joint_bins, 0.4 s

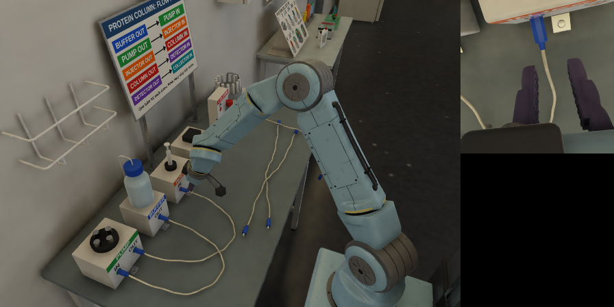R joints 34 37 28 110 -53 23 23, 600 -119 83, 37 -5 -93, 0 -100 6, 27. Torso joints 526. Base. Camera 192 491 821, 31 -70 -64, -92 -39 -2

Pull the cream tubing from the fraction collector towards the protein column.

181 109 142 160 138 110 99 96 128 128 128 128
